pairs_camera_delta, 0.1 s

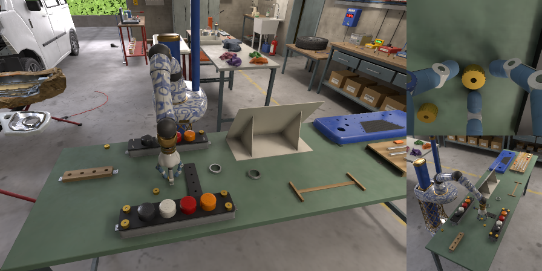R -140 182 942, -2 83 56, 95 19 -25, 39, tips 0 -28 146, 24 13 147, -24 14 147. Base. Camera 700, 1 -82 -57

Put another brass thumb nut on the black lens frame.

position x=+0 y=+0 z=+0 grip=-10 thumb thumb_x=+0 thumb_y=+5 thumb_z=+0 index index_x=-5 index_y=-2 index_z=+0 middle middle_x=+5 middle_y=-3 middle_z=+0 | base forward=+0 left=+0 turn_left=+0.0
